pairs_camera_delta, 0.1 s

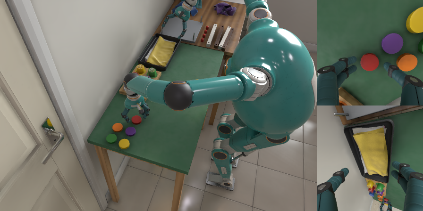R 79 -439 1525, -49 68 54, 82 58 1, 100, tips 0 -59 146, 12 58 147, -12 57 147. L -107 55 1238, 0 65 76, -90 33 -28, 62, tips 0 40 146, 12 -39 146, -12 -39 146. Base. Camera 1009, 1 -65 -76

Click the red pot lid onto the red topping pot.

R: position x=+0 y=+0 z=+0 grip=+1 thumb thumb_x=+0 thumb_y=+0 thumb_z=+0 index index_x=+0 index_y=+0 index_z=+0 middle middle_x=+0 middle_y=+0 middle_z=+0 | L: position x=+0 y=+5 z=+5 grip=+1 thumb thumb_x=+0 thumb_y=+0 thumb_z=+0 index index_x=+0 index_y=+0 index_z=+0 middle middle_x=+0 middle_y=+0 middle_z=+0 | base forward=+0 left=+0 turn_left=+0.0
